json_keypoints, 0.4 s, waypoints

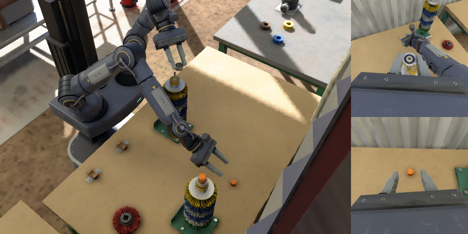R 727 -95 805, 83 13 -54, 16 -99 0, 52. L 448 11 1094, 68 -38 -63, -48 -88 0, 31. Base. Camera 971 -731 1894, -37 52 -77, 81 59 0
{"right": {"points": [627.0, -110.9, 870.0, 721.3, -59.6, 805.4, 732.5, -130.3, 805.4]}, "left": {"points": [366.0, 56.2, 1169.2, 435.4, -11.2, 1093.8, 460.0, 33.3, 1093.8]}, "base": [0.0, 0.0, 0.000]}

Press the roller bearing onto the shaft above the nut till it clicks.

{"right": {"points": [627.1, -110.8, 870.0, 721.3, -59.5, 805.4, 732.6, -130.2, 805.4]}, "left": {"points": [352.6, 46.1, 1174.3, 424.7, -16.3, 1098.8, 443.7, 18.0, 1098.8]}}
